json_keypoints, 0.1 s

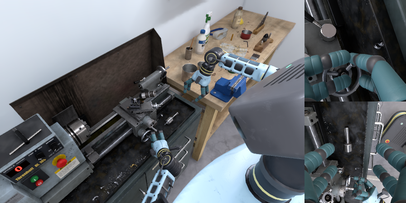R 552 -251 192, 7 29 -96, -91 -37 -17, 56, tips 19 -36 131, 19 36 131, -19 36 131, -19 -36 131. L 473 6 60, 86 -11 -50, -48 18 -86, 0, tips 1 -4 131, 19 -13 106, -19 -13 105, -19 13 106. Camera 35 206 857, 62 -27 -73, -43 -90 -3
{"right": {"points": [544.4, -285.3, 307.0, 587.2, -236.8, 198.9, 517.6, -264.6, 185.7], "thumb": [19.0, -36.1, 131.0], "index": [18.6, 36.2, 131.2], "middle": [-18.6, 35.6, 131.4], "ring": [-18.6, -36.4, 131.2]}, "left": {"points": [369.4, 18.9, 119.5, 467.8, 7.4, 51.0, 477.3, 3.7, 68.2], "thumb": [1.2, -4.2, 130.8], "index": [18.6, -13.1, 105.5], "middle": [-18.6, -12.8, 105.5], "ring": [-18.6, 12.7, 105.8]}}

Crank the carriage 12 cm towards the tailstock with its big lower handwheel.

{"right": {"points": [544.9, -284.9, 306.8, 587.3, -236.7, 198.7, 518.2, -264.3, 185.6], "thumb": [19.0, -35.9, 131.0], "index": [18.6, 36.5, 131.2], "middle": [-18.6, 35.9, 131.4], "ring": [-18.6, -36.9, 130.9]}, "left": {"points": [372.9, 14.3, 117.3, 470.9, 2.9, 48.3, 480.7, -0.9, 65.9], "thumb": [0.2, 3.3, 132.8], "index": [18.6, -13.6, 106.0], "middle": [-18.6, -13.0, 105.3], "ring": [-18.6, 12.2, 105.1]}}
